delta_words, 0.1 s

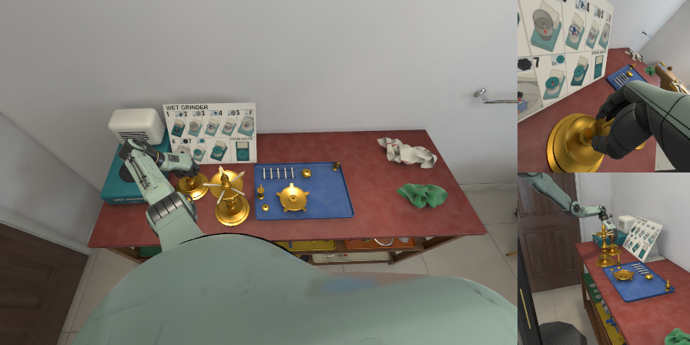R -314 820 530, 0 100 1, 95 -1 32, 26, tips 20 30 148, 31 76 150, 8 75 149, -14 52 67. Base. Head -23 57. Camera 939, 0 84 55, 100 0 0

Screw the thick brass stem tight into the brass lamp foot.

R right 1 up 1 ccw 6 open 1t500500500i500500500m499500500r500500500
